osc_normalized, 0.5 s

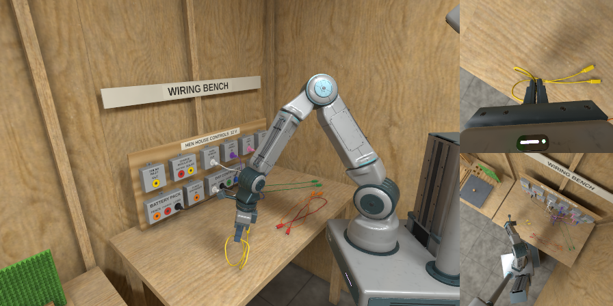R 508 18 106, 24 -1 -97, -2 -100 0, 2. Base. Camera 445 765 658, 9 -95 -31, -100 -8 -5

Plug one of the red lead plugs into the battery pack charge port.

[0.362, 0.459, -0.178, 0.046, 0.240, -0.395, 1.00, 0.000, 0.000, 0.000]
